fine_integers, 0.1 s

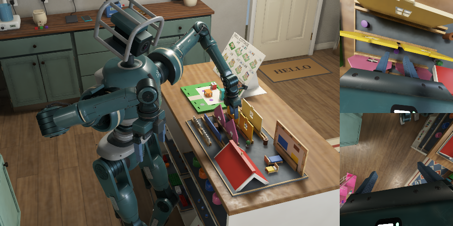R 365 -321 459, 0 0 -100, 0 100 0, 110. L 285 508 105, 10 13 -99, 78 -62 0, 39. Base. Camera 973 -1088 1213, -48 69 -54, 83 56 -2
36533,-32105,45912,8,31416,28,11000,28547,50804,10454,-27540,-13327,-2296,3869,0,0,0

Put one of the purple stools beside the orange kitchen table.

36538,-32121,45885,10,31419,24,11000,28542,50742,10172,-27549,-13322,-2296,3869,0,2,-1
